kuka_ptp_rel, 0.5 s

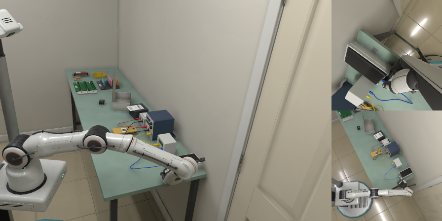R joints 1 68 43 8 109 21, 738 217 56, -37 92 -11, 10 -8 -99, 0, tips 19 65 176, 22 87 178, 9 64 89, -14 61 80, -31 59 73. Torso joints 459. Base. Camera 654 -966 962, 3 90 -44, 100 1 9

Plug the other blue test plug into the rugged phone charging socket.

PTP_REL {A1 -0.13, A2 0.87, A3 -1.63, A4 -0.30, A5 0.69, A6 0.28}
SET_thumb({thumb_x -3.0, thumb_y -0.5, thumb_z 0.6})
